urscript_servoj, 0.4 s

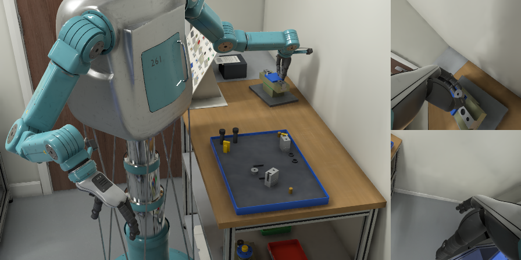R joints -22 29 46 124 53 -83 -15, 287 -482 1093, 0 0 -100, 100 0 0, 96, tips 15 -12 123, 21 106 124, 4 106 125. L joints 8 41 31 56 -7 -84 88, 214 741 960, 0 0 -100, 62 -79 0, 18, tips 15 -30 124, 24 -63 125, 6 -64 126. Torso joints 513. Base. Camera 910 -1150 1888, -44 73 -52, 86 51 -1
servoj([-0.3890, 0.5060, 0.8026, 2.1585, 0.9237, -1.4495, -0.2597]) # right
rq_move(0) # right
set_thumb([0.015, -0.012, 0.123]) # right
set_index([0.021, 0.106, 0.124]) # right
set_middle([0.004, 0.106, 0.125]) # right
servoj([0.1319, 0.7106, 0.5393, 0.9750, -0.1241, -1.4590, 1.5362]) # left
rq_move(206) # left
set_thumb([0.015, -0.030, 0.124]) # left
set_index([0.024, -0.063, 0.125]) # left
set_middle([0.006, -0.064, 0.126]) # left
set_torso([0.513])
set_base([0.000, 0.000, 0.0000])

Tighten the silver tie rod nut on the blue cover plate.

servoj([-0.3882, 0.5051, 0.7988, 2.1568, 0.9205, -1.4472, -0.2599]) # right
servoj([-0.3409, 0.7363, 0.6392, 1.2672, 0.3416, -0.9719, 0.8348]) # left
rq_move(253) # left
set_thumb([0.018, -0.057, 0.114]) # left
set_index([0.022, -0.050, 0.121]) # left
set_middle([0.006, -0.052, 0.120]) # left
set_torso([0.514])
